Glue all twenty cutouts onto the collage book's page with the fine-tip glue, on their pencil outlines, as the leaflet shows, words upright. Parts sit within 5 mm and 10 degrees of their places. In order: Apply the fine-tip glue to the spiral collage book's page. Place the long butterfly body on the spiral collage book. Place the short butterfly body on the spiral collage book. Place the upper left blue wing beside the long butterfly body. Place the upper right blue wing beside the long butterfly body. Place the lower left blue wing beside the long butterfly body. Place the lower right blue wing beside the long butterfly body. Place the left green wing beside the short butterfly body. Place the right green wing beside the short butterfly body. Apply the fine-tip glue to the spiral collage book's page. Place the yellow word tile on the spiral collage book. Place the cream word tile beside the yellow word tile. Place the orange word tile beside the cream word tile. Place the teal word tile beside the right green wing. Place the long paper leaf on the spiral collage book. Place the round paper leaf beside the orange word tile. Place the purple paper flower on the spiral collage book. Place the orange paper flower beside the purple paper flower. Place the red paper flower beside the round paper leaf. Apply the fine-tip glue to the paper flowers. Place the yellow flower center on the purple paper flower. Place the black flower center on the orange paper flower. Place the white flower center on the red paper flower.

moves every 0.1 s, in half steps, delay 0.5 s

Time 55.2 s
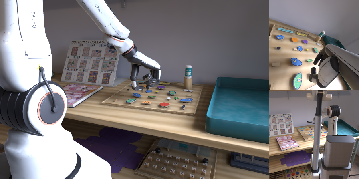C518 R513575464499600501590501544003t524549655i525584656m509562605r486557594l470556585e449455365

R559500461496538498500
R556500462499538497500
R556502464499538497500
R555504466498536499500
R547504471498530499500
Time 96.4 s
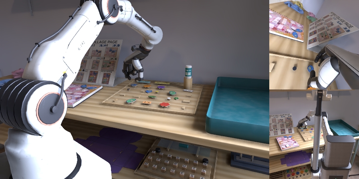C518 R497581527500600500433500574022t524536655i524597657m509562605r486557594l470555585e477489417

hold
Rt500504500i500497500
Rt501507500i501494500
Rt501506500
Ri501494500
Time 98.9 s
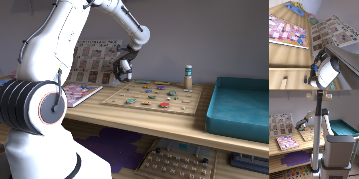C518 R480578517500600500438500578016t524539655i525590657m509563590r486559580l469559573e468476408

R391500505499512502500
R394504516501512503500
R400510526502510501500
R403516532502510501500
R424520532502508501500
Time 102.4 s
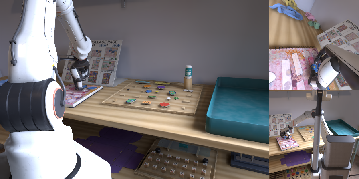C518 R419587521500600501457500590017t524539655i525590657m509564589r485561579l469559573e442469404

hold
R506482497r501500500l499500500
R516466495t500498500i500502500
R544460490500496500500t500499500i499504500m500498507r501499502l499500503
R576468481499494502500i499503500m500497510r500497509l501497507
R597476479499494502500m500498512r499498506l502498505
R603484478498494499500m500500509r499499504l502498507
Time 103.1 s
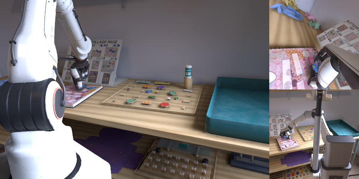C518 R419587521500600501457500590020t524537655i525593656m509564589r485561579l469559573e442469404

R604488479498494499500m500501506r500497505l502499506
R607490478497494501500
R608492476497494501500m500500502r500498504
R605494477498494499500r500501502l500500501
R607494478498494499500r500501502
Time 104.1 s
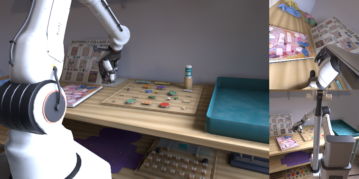C518 R465577512500600501448499585021t524536655i524596657m509562605r486556592l470556584e457466397

R605502477498494499500
R595502478498494499500
R582504483
R561506487500498500500
R539506491
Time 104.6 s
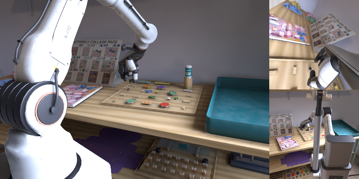C518 R494576506499600500442499582021t524536655i524596657m509562605r486557593l470556584e469470399

R520506492499498497500
R506502497
hold
hold
hold
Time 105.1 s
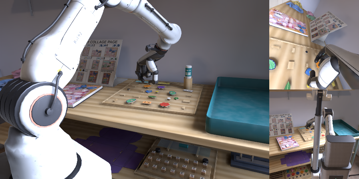C518 R516578502499600500439499579021t524536655i524596657m509562605r486557593l470556584e481477402

hold
hold
hold
R498498499
hold
R499498497
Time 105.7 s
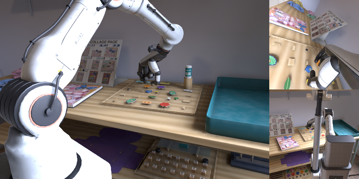C518 R518579501500600500438500579021t524536655i524596657m509562605r486557593l470556584e482479403

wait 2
R497502496
R496506495
R496508495
R497508494
R495510493502502501500
R497508494
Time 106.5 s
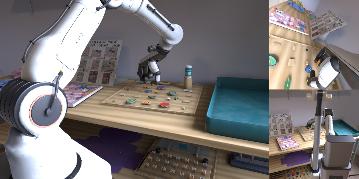C518 R518579501500600500438500579021t524536655i524596657m509562605r486557593l470556584e482478403

R497508496
R499508497
R499510497
R499510497
R499510497
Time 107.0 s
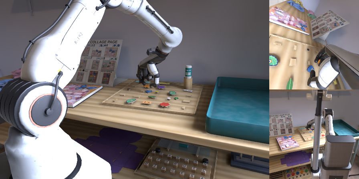C518 R517582500500600500439500579021t524536655i524596657m509562605r486557593l470556584e482478402

R499510497
R499508497
R499508497
R499508497
R501508498
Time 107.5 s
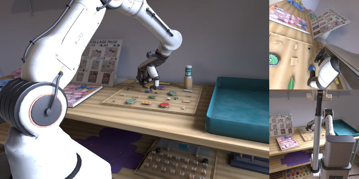C518 R516585500500600500439499579021t524536655i524596657m509562605r486557593l470556584e482479403

R500506500
R498504499
R499504497
R499504497
R501504498
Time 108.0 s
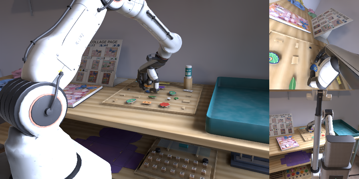C518 R516588500500600500439500579021t524536655i524596657m509562605r486557593l470556584e482479403

R499498497
hold
hold
R501498498
hold
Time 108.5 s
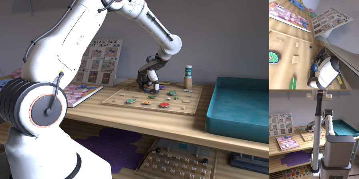C518 R516589500500600501439499579021t524536655i524596656m509562605r486557593l470556584e483480404

hold
Rt500505500i500495500
hold
R499496497
Rt500502500i500495500
Ri500495500
Rt500498499i500499499
Rt500501498i500498498m500500498r500501498l501500498
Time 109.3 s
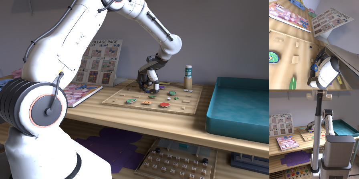C518 R516589500500600500439499579018t524539655i524594656m509562605r486557593l470556584e483480404

Rt501503498i501497498m500499495r500500496l501501496
Rr500500496
Rt501505499i501495499m500500495r500500496l501501496
Rm500500495r500500496l501501497
Rr500501496l501501497
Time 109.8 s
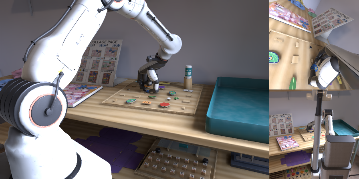C518 R516589500500600500439500579015t524539655i525590657m509562605r486557593l470556584e483480404

Rm500500496r500501496l500500497
R501490498m500500496r499501496l500500497
R501478498m500500496r499501496l500501497
R494466499500504500500m500501496r499501497l500501497
R484462500500512500500
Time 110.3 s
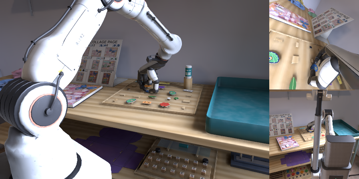C518 R516589500500600500439499579015t525540655i525590657m509561597r486557587l470557579e483480404

R472468501500522500500m500502498r500502498l500501498
R464476504500532500500
R457482504500536500500m500502498
R455486503500538500500r499502499
R457490504501536498500
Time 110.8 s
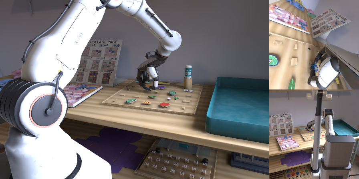C518 R516584500500600500441499581015t525540655i525590657m509562591r486558581l469558574e482478402

R457490504503536499500
R457490504503536499500
R455492503500538500500
R457494504500536500500
R460494503501534498500
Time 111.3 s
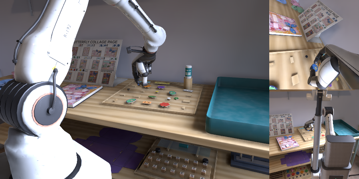C518 R505579502499600500469500595016t525540655i525590657m509564589r486561580l469559572e471469395

R462494503501530498500
R467494503501526498500
R471496503498524499500
R471494503500524500500
R472496501500522500500
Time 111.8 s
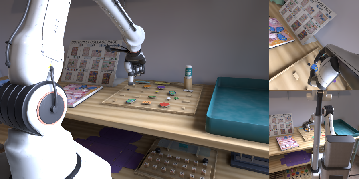C518 R494578503499600500504500600016t525540655i525590657m509564589r485561579l469560572e461463389

R472498501500522500500
R474498502500524500500
R471496503500526500500
R469496504500528500500
R466496504498530499500
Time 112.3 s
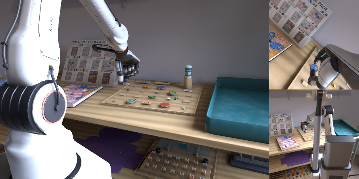C518 R485577505499600501528500596016t525540655i525590657m509564589r485561579l469560572e454460386

R461498504498534499500
R459498505501536498500
R457498504500538500500
R458500502498538499500
R457500504498536499500
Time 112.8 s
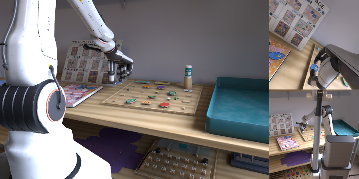C518 R477577506499600500551500586016t525540655i525590657m509564589r485561579l469560572e450460386

R457502504497536501500
R457502504499538502500
R457502504499538502500
R457502504497536501500
R455504503497536501500
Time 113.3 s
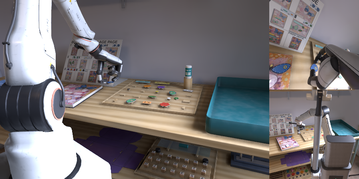C518 R466576507500600501577499563016t525540655i525590657m509564589r485561579l469560572e444462390

R455506503497538501500
R457506504497538501500
R457506504497536501500
R458506502499536502500
R458508502499536502500
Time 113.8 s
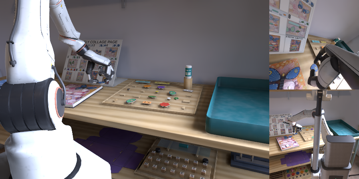C518 R454577509500600501595499532016t525540655i525590657m509564589r485561579l469560572e438466400

R457510504499536502500
R457512504499536502500
R461514504498534504500
R467516503498530504500
R477518501499522502500
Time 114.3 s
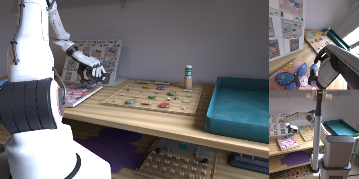C518 R443578511501600501600499497016t525540655i525590657m509564589r485561579l469560572e431475411

R487516500499512502500
R496514500
hold
hold
hold
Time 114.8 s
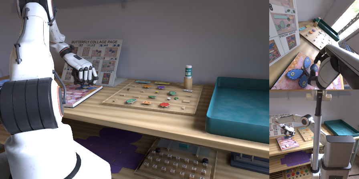C518 R432582513501600501594499466016t525540655i525590657m509564589r485561579l469560572e425487422

hold
hold
hold
R502498496
hold
hold
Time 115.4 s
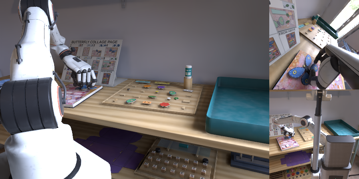C518 R431584513500600500593500463016t525540655i525590657m509564589r485561579l469560572e425491424

hold
R501502498
R504506497
R504508497
R503506499
R501506498
R499504497500502500500
R501498498500500500500
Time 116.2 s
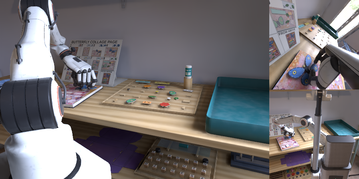C518 R431585513500600500593500463016t525540655i525590657m509564589r485561579l469560572e425491424

R501498498
hold
hold
hold
hold
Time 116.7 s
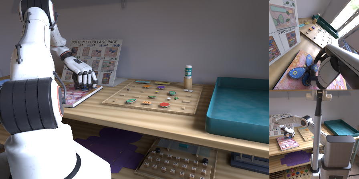C518 R432586513500600500593500462016t525540654i525590657m509564589r485561579l469560572e425491425

R500498496t500503500i500496498
R500498496500502500500t500501500i500499500
R499498497t500499500i500501500
Rt500498499i500502500
Rt500497500i500503500
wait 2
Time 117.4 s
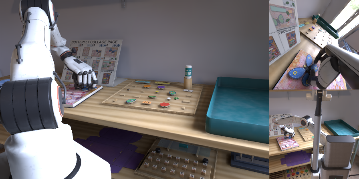C518 R432586513500600500593500462016t525540655i525590657m509564589r485561579l469560572e425491425

hold
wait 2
R506482497500498500500t500499500r501500500l499500500
R519466494t499497500i500501500
R550460486500494500500t499499500i499504500m500498506r501497504l500497503
R580470477500490500500i499503499m500497510r500495505l501498504
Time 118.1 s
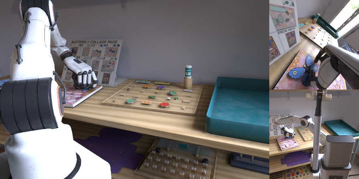C518 R432586513500600500592500462020t525537654i525593657m509564589r485561579l469560572e425491425

R599476471500488500500t500501500m500498512r499498509l502497508
R606480471500486500500t500501500m500500509r499499505l501499504
R608484472501486498500t500501500m500500506r500500504l502497505
R606486471499486497500m500500504r500500503l501499504
R606490471499486497500r500500503
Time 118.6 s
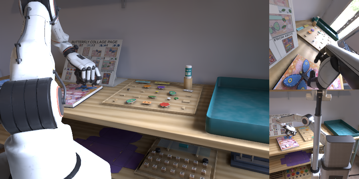C518 R439580511500600500594500465023t524535655i524596657m509563592r487559582l468558574e427487422

R608492472501488498500r500500503
R606492471501488498500r500500503l500501502
R609492470499486497500
R606494471499486497500
R608496472502488496500
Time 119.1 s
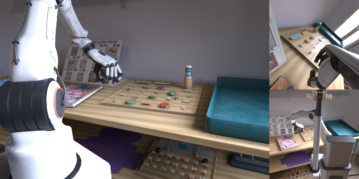C518 R468576504499600500598501478021t524537655i524596656m509562604r486557590l470555582e439474411

R608496472502488496500
R609496470501486498500
R606498471501486498500
R608498472502488496500
R610500473502488496500
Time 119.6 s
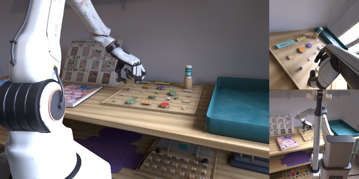C518 R497575496499600499600501491021t524537655i524597656m509562605r486557593l469556585e450468402

R605502472502488496500
R588502475502490496500
R567502481502492496500
R542504489501494498500
R523506494
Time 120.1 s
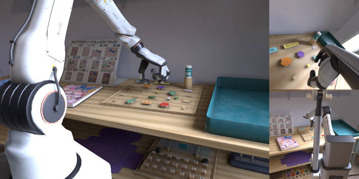C518 R527575489499600499600501504021t524537655i524597656m509562605r486557593l469556585e459466396

R509502496
hold
hold
R500498500
R500500500
